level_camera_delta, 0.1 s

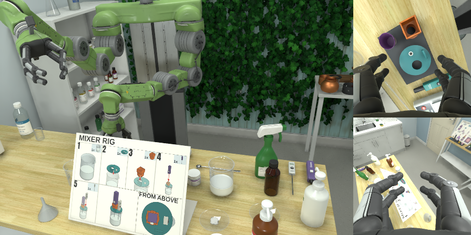R -358 251 773, 54 57 -62, -76 0 -66, 35, tips 18 -26 147, 18 25 147, -18 26 147, -18 -26 147. L -317 692 1074, -12 99 9, 72 2 69, 108, tips 18 62 147, 18 -62 146, -18 -62 147, -18 62 147. Base. Camera 769, -3 47 88, 100 7 0

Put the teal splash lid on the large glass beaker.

R500500500500500500499t500500500i500500500m500500500r500500500 L509503503491503488499t500500500i500500500m500500500r500500500 B500500500
